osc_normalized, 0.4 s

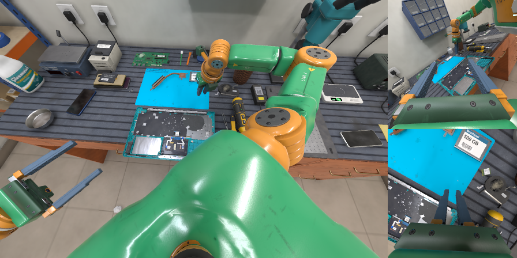R 361 -313 838, 30 -8 -95, -34 -94 -3, 17. L 317 119 970, 11 -99 -7, -95 -8 -31, 80. Camera 98 -40 1279, 32 -27 -91, -65 -76 0

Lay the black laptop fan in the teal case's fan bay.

[-0.115, -0.349, -0.017, -0.012, 0.017, -0.680, 0.57, 0.000, 0.000, 0.000, 0.000, 0.000, 0.000, -1.00]
